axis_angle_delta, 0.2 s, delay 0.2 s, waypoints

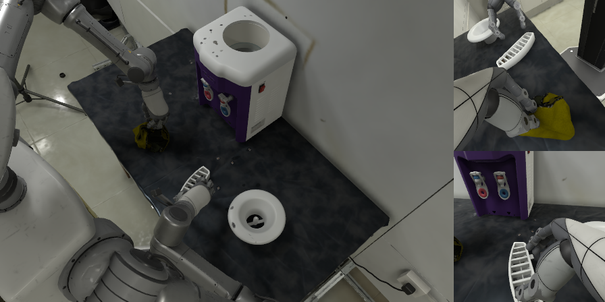R 388 -45 95, 17 56 -81, 96 -29 0, 67, tips 12 9 134, 24 92 136, 7 92 135, -12 93 131. L 489 227 98, -13 27 -95, 19 95 24, 1, tips 16 -37 135, 26 -53 135, 9 -54 137, -11 -51 131. Base. Camera 100 -424 1088, 41 32 -85, 64 -77 1

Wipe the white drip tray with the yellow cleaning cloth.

right position: -2.9 -0.4 0.0; rotation: 0.00 0.00 -1.00 27.0; gripper: 6.7; thumb: 0.0 0.0 0.0; index: 0.0 0.1 0.0; middle: 0.0 0.0 0.0; ring: 0.0 0.0 0.0
left position: 0.0 0.1 -0.1; rotation: 0.17 0.10 -0.98 0.2; gripper: 0.0; thumb: 0.5 -3.9 -1.8; index: -0.7 2.1 -1.1; middle: -0.3 1.3 -0.7; ring: 0.0 0.0 0.0
base: 0.0 0.1 0.0
